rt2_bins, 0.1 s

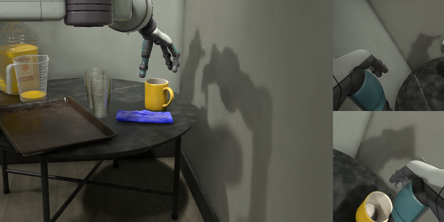R 1025 -244 547, 1 0 -100, 100 1 1, 119, tips 16 -15 151, 30 133 152, 6 130 155. L 790 100 855, 14 0 -99, -99 0 -14, 119, tips 21 14 152, 30 -130 154, 6 -130 154. Camera -138 -1476 1001, 66 67 -34, 72 -69 4

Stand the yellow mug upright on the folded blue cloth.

0 130 130 128 128 128 130 0 128 128 128 128 128 128 128 128 128 128 128 128 128 128 128 0 128 128 128 128 128 128 128 128 128
